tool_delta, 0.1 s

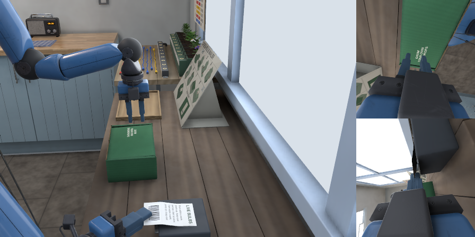R -79 501 595, 69 0 73, 0 100 0, 0. L -141 453 1022, 3 100 0, -99 3 -12, 28. Base. Camera 1447, 0 41 91, 100 1 0

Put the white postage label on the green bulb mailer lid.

R501480502500500500499 L500500500 B500500500
